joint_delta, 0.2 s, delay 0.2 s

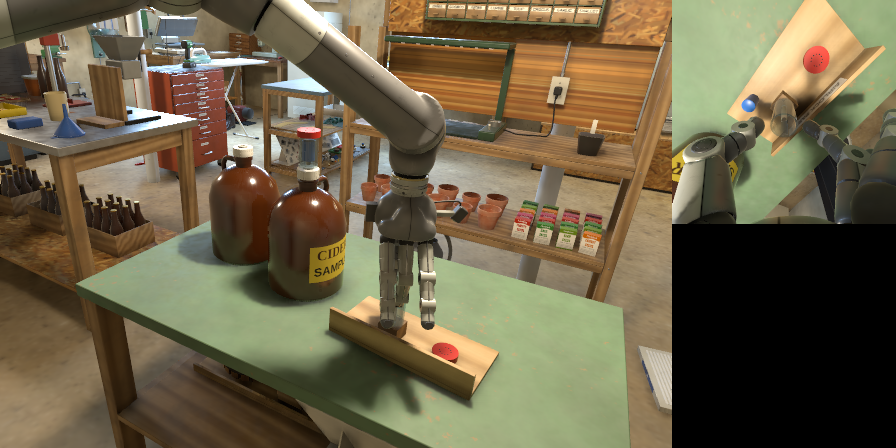R joints -8 69 -44 76 34 65 70, 690 -193 119, 0 0 -100, -69 -72 0, 52, tips 0 -39 176, 30 124 157, 0 37 178, -30 122 159. Torso joints 902. Base. Camera 121 -600 538, 65 64 -41, 72 -69 4

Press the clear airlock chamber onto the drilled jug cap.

R511535516484524471505499t500501500i500500500m500499500r500503498 B500500500
